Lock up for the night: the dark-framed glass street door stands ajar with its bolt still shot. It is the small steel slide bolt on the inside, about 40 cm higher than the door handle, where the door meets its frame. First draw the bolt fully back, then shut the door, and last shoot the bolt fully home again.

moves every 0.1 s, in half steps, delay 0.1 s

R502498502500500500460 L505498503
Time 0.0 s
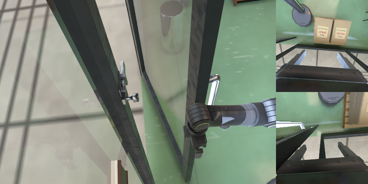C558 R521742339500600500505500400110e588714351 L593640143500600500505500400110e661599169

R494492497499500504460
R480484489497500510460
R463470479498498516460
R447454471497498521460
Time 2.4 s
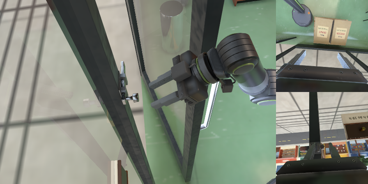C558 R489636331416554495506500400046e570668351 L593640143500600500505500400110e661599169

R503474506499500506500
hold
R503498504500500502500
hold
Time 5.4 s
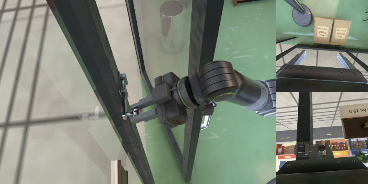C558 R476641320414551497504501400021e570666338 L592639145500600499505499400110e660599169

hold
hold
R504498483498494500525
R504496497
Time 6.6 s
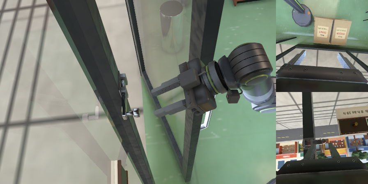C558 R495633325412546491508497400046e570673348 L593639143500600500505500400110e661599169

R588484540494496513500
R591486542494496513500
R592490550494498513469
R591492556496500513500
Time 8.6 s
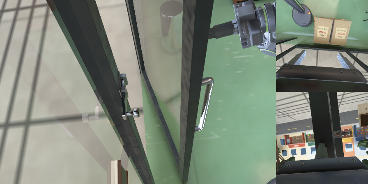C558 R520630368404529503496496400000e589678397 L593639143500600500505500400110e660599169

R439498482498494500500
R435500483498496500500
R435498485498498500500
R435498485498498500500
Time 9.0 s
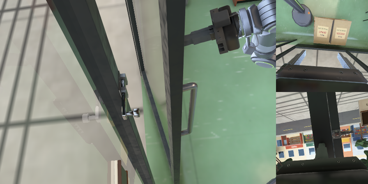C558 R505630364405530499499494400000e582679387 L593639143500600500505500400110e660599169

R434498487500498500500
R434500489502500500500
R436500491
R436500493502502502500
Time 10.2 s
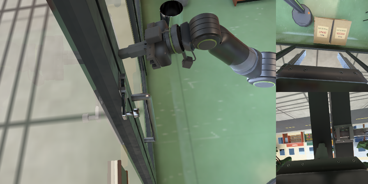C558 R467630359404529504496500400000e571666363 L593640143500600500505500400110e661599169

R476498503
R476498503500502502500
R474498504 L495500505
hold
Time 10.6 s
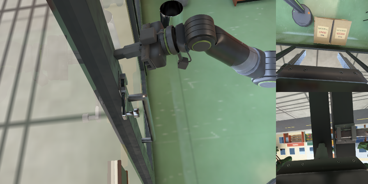C558 R466630359405530505495501400000e571663361 L595639143500600500505500400110e660598169

R474498504501500504500
hold
hold
R495494495500502502540
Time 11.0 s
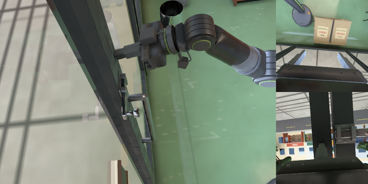C558 R466630359405530504496501400000e571663361 L594639143500600500505500400110e659598170

R520492483500500502540
R554494464500496500540
R584496448500496498540 L510498501
R589494431500494498540
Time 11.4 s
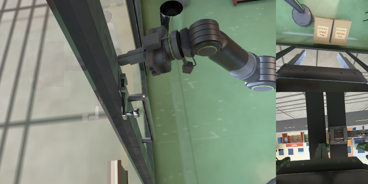C558 R473631351405531503498502400015e571670361 L591640143501600500505500400110e660599169

R576502419498492498531
R550516408498490498500
R523526404498490498500
R500534413498492498500
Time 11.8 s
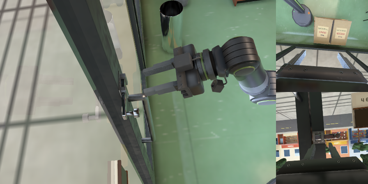C558 R485633331405532496504501400046e571678350 L594639143500600500505500400110e661599169

R486534429
R476524461
R472512490500498500460
R478506503500498500460
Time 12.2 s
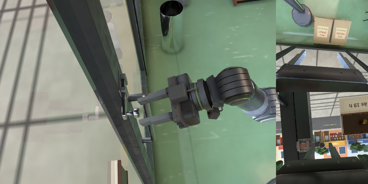C558 R479639320406532494506500400046e572679342 L592640142500600500505500400110e661599169

R484504504498500500460
R488504504498500500460
R494502503500500500471
R495502511
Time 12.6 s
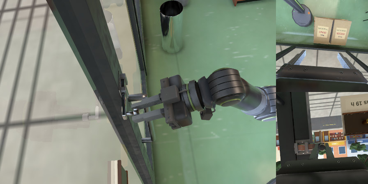C558 R477640320406532494506499400021e572678342 L593639143500600500505500400110e661599169

R495502521
R495502537
R493502553
R493502566
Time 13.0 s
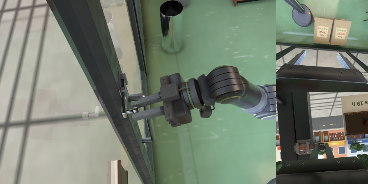C558 R476640324406532493507499400021e571679346 L593640141500600500505500400110e660598169

R494502570
R494502559
R494502541 L503498504
R493502539 L505498503
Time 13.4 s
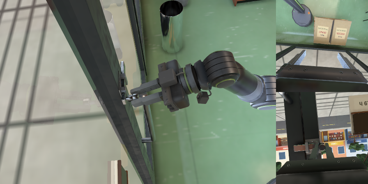C558 R476640331406532491509499400021e572679353 L593640141500600500505500400110e661598169

R494502541 L500494514
hold
L499494518
R495502539502506500540
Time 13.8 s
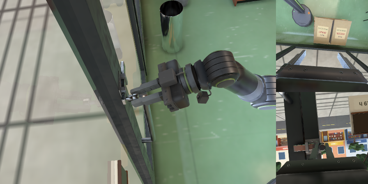C558 R476640331406533491509499400021e572679354 L593640141500600500505500400110e660598170

R495502523502506500540
R497500506502506502540
R504500501500504502540
R515494492500502500540
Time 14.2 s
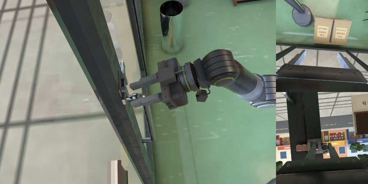C558 R476641335406532494506499400061e572679353 L591639145501600499505499400110e660598170

R534484481502500500540
R551478478502498500540
R566478495500500500529
R572478512
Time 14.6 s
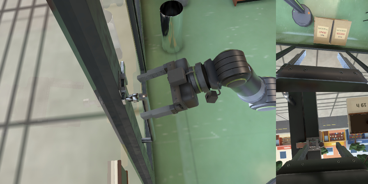C558 R485637329406532493507500400110e572681351 L593640141500600500505500400110e661599168

R566484521
R556490524
R543492516 L501498508
R533492503502500500500
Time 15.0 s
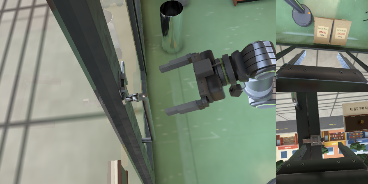C558 R497634333406532494506500400110e573682355 L592639144500600500505500400110e661599169

R520494497
L506500499
hold
hold
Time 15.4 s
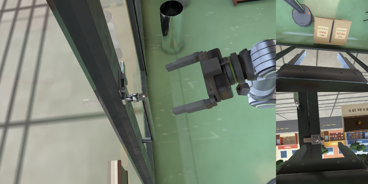C558 R499633332406532494507501400110e573682355 L593640142500600500505500400110e661599169

R503500508 L503496508
hold
hold
hold
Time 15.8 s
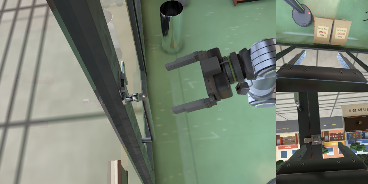C558 R499634333406533494507501400110e573683355 L593639143500600500505500400110e661599169

L504500501
hold
hold
hold
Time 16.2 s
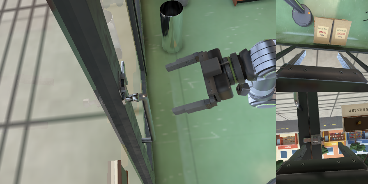C558 R499634332406533494507501400110e573682355 L593640142500600500505500400110e661599169

hold
hold
hold
hold
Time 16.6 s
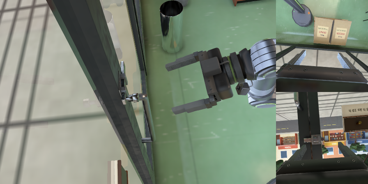C558 R499634332406533494507501400110e573682355 L593640143500600500505500400110e661599169

hold
hold
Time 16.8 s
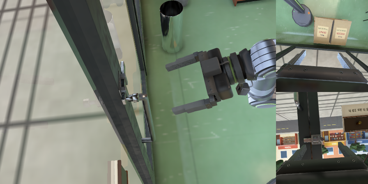C558 R499634332406533494507501400110e573682355 L593640143500600500505500400110e661599169

hold
hold
L505498503
done
